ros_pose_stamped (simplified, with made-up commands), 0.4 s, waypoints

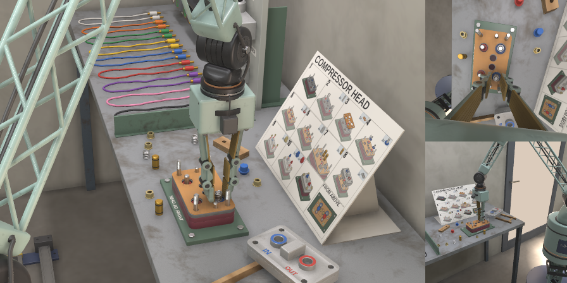R 57 -685 80, 0 1 -100, -65 -76 0, 26. Base. Camera -591 392 930, 45 -74 -50, -84 -54 3
pose: {position: {x: 0.0570, y: -0.6853, z: 0.0797}, orientation: {x: -0.938, y: 0.347, z: 0.001, w: 0.002}}
gripper: {position: 0.0259}
base: {forward: 0.0000, left: 0.0000, turn_left: 0.000}

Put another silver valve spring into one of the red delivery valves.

pose: {position: {x: 0.0713, y: -0.7019, z: 0.1192}, orientation: {x: -0.938, y: 0.347, z: 0.000, w: 0.001}}
gripper: {position: 0.0369}
base: {forward: -0.0001, left: 0.0000, turn_left: 0.000}
